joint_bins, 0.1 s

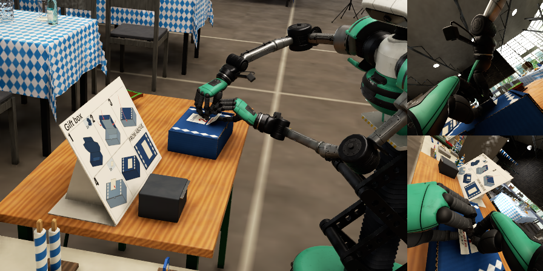R joints 83 58 -88 92 76 -32 8, 615 -210 89, 15 10 -98, 85 50 18, 0, tips 14 47 122, 22 50 125, 5 51 124, -12 50 122, -28 53 110. L joints 47 6 -75 78 -71 -42 110, 577 -182 108, 78 -43 -45, -41 19 -89, 16, tips 15 -31 125, 21 -62 125, 4 -62 125, -12 -63 122, -27 -65 109. Torso joints 234. Base. Camera 968 1565 811, -18 -90 -40, -98 16 8

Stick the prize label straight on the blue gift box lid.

128 128 128 128 128 128 128 0 128 128 128 128 128 128 128 128 128 128 128 128 128 128 128 128 128 128 128 128 128 128 42 128 128 128 128 128 128 128 128 128 128 128 128 128 128 128 128 128 128 128
